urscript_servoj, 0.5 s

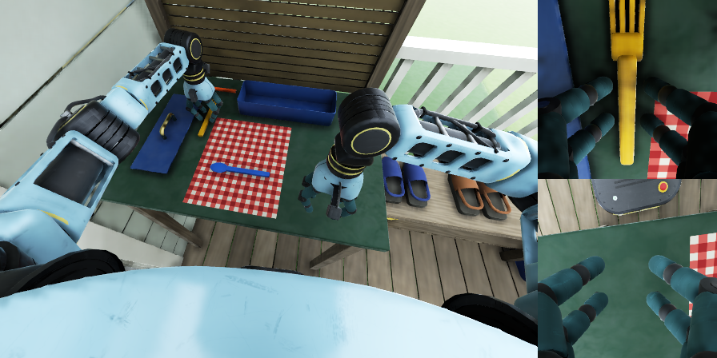R joints 70 41 -74 133 88 -101 11, 297 -92 928, -12 3 -99, 20 98 0, 36, tips 19 -26 131, 19 26 131, -19 26 131, -19 -26 131. L joints 67 23 -56 45 58 -91 100, 620 270 838, 0 0 -100, -8 -100 0, 24, tips 19 21 131, 19 -20 131, -19 -20 131, -19 20 131. Torso joints 668. Base. Head 6 61. Camera 119 7 1350, 47 5 -88, 11 -99 0
servoj([1.2297, 0.7177, -1.2899, 2.3176, 1.5344, -1.7551, 0.1969]) # right
rq_move(173) # right
set_thumb([0.019, -0.026, 0.131]) # right
set_index([0.019, 0.026, 0.131]) # right
set_middle([-0.019, 0.026, 0.131]) # right
set_ring([-0.019, -0.026, 0.131]) # right
servoj([1.1742, 0.4093, -0.9831, 0.7779, 1.0207, -1.5827, 1.7434]) # left
rq_move(199) # left
set_thumb([0.019, 0.021, 0.131]) # left
set_index([0.019, -0.020, 0.131]) # left
set_middle([-0.019, -0.020, 0.131]) # left
set_ring([-0.019, 0.020, 0.131]) # left
set_torso([0.668])
set_base([0.000, 0.000, 0.0000])
set_head([0.1080, 1.0726])

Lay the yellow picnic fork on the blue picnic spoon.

rq_move(174) # right
servoj([1.1694, 0.4093, -0.9834, 0.7782, 1.0188, -1.5762, 1.7424]) # left
rq_move(222) # left
set_thumb([0.019, 0.016, 0.131]) # left
set_index([0.019, -0.015, 0.131]) # left
set_middle([-0.019, -0.015, 0.131]) # left
set_ring([-0.019, 0.015, 0.131]) # left
set_base([0.000, 0.000, -0.0001])
